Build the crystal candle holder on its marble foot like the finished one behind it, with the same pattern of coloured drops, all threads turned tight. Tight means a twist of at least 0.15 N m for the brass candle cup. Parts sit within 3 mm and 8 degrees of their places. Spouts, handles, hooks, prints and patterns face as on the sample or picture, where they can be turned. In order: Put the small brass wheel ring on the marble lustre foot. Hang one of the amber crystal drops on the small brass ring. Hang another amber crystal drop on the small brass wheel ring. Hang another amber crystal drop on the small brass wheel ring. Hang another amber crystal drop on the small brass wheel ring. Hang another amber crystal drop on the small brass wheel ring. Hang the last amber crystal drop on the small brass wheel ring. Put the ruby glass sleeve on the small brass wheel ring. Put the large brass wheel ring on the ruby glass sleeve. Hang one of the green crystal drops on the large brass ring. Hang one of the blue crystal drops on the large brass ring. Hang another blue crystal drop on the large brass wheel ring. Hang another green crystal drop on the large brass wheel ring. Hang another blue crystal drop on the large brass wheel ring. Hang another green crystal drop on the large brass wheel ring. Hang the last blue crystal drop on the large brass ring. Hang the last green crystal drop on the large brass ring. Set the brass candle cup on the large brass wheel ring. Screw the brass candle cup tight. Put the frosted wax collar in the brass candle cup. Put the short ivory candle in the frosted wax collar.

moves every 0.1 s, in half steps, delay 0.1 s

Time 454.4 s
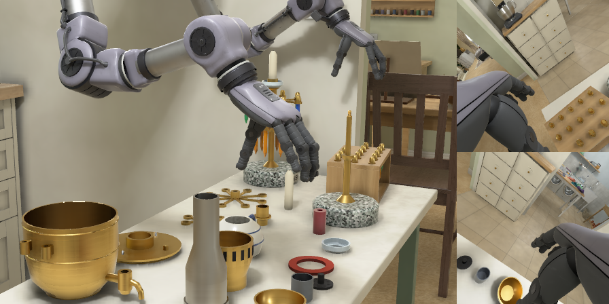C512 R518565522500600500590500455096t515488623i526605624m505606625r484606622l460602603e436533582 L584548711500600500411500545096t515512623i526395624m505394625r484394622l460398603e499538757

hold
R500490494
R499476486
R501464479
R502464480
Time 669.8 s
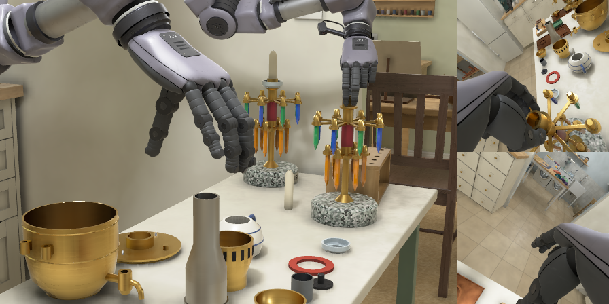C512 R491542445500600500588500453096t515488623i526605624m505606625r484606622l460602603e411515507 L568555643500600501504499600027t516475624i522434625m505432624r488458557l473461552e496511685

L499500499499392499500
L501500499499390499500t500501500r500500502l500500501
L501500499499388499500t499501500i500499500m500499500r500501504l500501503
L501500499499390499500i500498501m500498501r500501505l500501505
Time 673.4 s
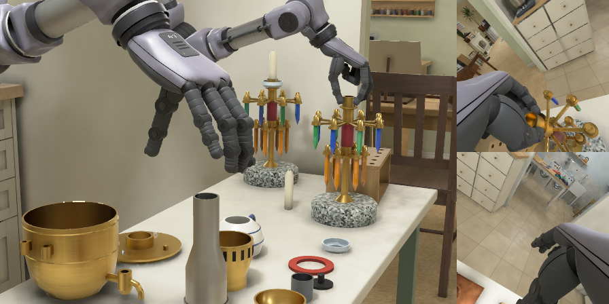C512 R490542444500600500588500453096t515488623i526605624m505606625r484606622l460602603e411515507 L567555642500600501400500509020t514471624i522437625m505434625r488457556l472460550e470528673

L505500510500504500500t503478493i500507498m500513496
L505502513499510501500t504470488i499511496m500517493
L505504513499518501500t503468487
L505504510501524501500t503467486i499513496m500517493
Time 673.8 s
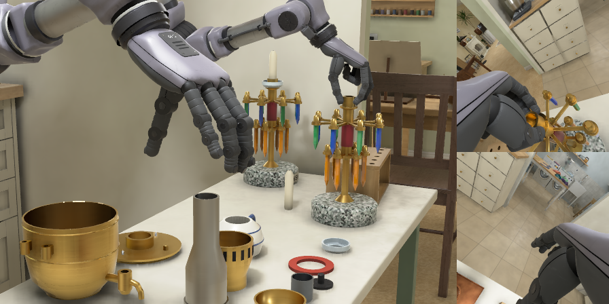C512 R490542444500600500588500453096t515488623i526605624m505606625r484606622l460602603e411515507 L568555642500600499402500518019t516471624i522438624m505435625r488457556l472459550e471527678

L503504508503526500500
L503504508501526501500
L505504510501526501500
L505504510501526501500t499468487
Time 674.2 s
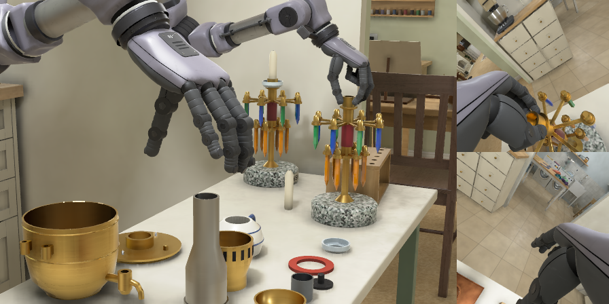C512 R490542444500600500588500453096t515488623i526605624m505606625r484606622l460602603e411515507 L568555642500600500407500537018t519470624i522438625m505436625r488457556l472459550e473525684

L503504508501528501500
L503504508500528500500t496468486
L503504508500528500500
L503504508501526501500t493469486m500514494
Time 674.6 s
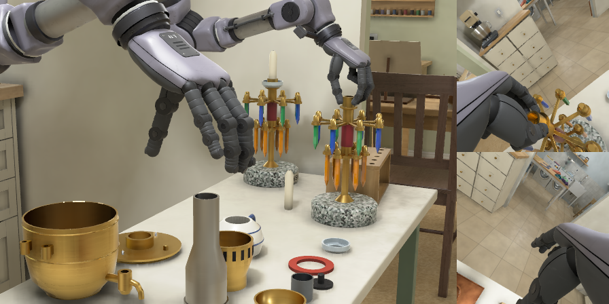C512 R490542444500600500588500453096t515488623i526605624m505606625r484606622l460602603e411515507 L567555643500600500415500553017t522469624i522437625m505437625r488457556l472459550e474522688

L505504507501520501500
L505504507501514501500
L505504507501512501500t491469487i499514495
L501500501500498500500
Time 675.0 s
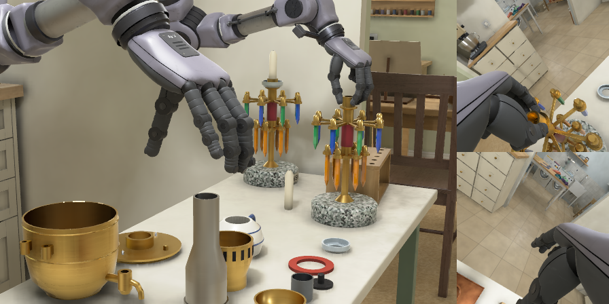C512 R490542444500600500588500453096t515488623i526605624m505606625r484606622l460602603e411515507 L567555643500600500423500564017t522469624i522437625m505437625r488457556l472459550e476520691

hold
hold
L504500504
Lt492469486i499512495m500516493
L501500501500500500500
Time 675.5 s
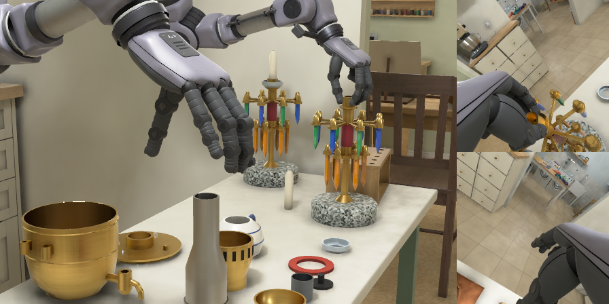C512 R490542444500600500588500453096t515488623i526605624m505606625r484606622l460602603e411515507 L567555642500600499422501562017t519469624i522438625m505435625r488457556l472459550e476520691

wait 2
Li500511497m500518493
Lt498476490i500508497m500514494
L504500504t497490497i500503499m500506498
L506500505t500501500i500500499m500500499
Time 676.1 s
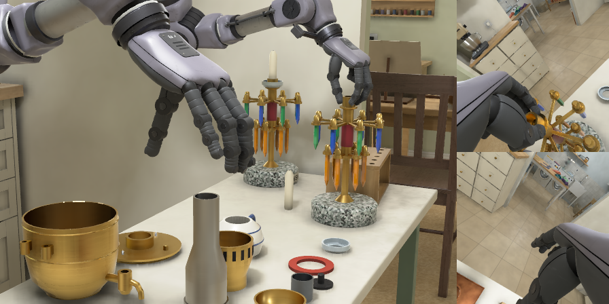C512 R490542445500600500588500453096t515488623i526605624m505606625r484606622l460602603e411515507 L567555642501600499421501562018t517469624i522438624m505435626r488457556l472459550e475521691

L506500505m500499500
L506500505501500501500t499500500i500499500m500499500
Lt498500499m500499500
Lt498501499i500497500m500497500
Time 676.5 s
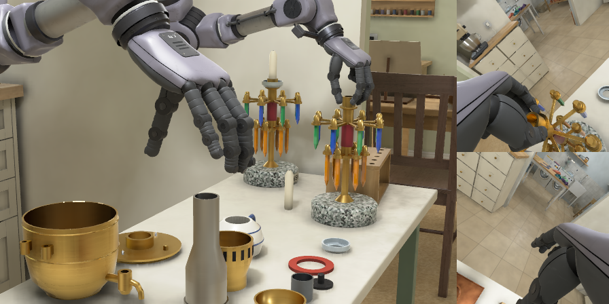C512 R490542444500600500588500453096t515488623i526605624m505606625r484606622l460602603e411515507 L567555642501600499422501562022t518473624i522437624m505433625r488457556l472459550e476520691

Lt497506500i501492501m500494500r500501502l500501502
Lt497507500i501489501r500501505l500501504
Lt497507500i501493501r500501506l500501504
Lt499502500i500498500r500501506l500501505
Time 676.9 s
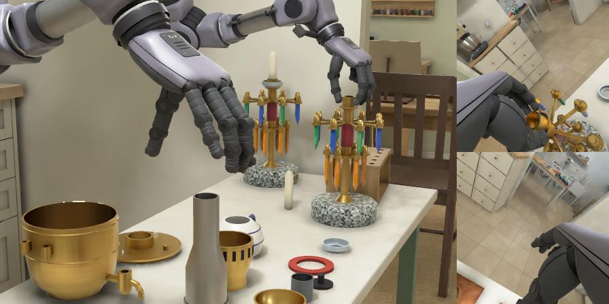C512 R491542445500600500588500453096t515488623i526605624m505606625r484606622l460602603e411515507 L568555643501600500422501562036t516479624i523428625m505428625r488458559l472460553e476520691

Li500501500r500501505l500501504
Lr500501504l500501504
L500498500l500501503
Lt500499500
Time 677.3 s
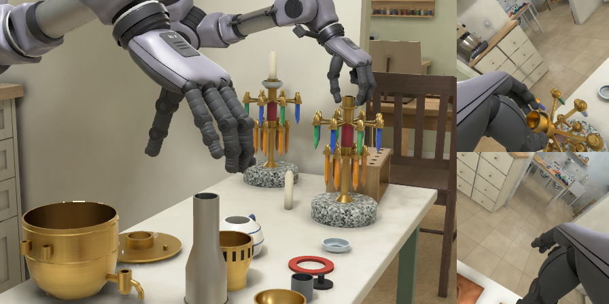C512 R491542445500600500588500453096t515488623i526605624m505606625r484606622l460602603e411515507 L568555643500600500422500562037t515480624i523428625m505427625r489460565l473462558e476520691

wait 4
L501500501
hold
hold
hold
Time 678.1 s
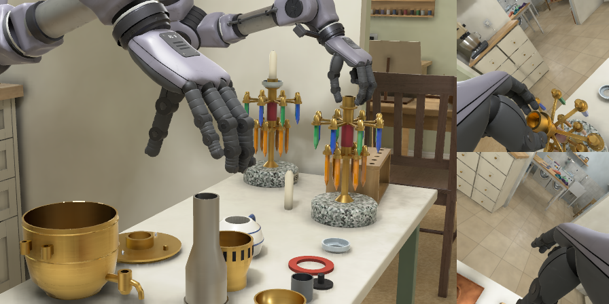C512 R491542445500600500588500453096t515488623i526605624m505606625r484606622l460602603e411515507 L568555643500600500422500562036t515479624i523428625m505427625r489460566l473462560e476520692

L500482500
L497466497t500502500i500497500m500498500
L491466483t500506500i501494500m500494499
L480480463500502500500t500509500i501491500m500491499
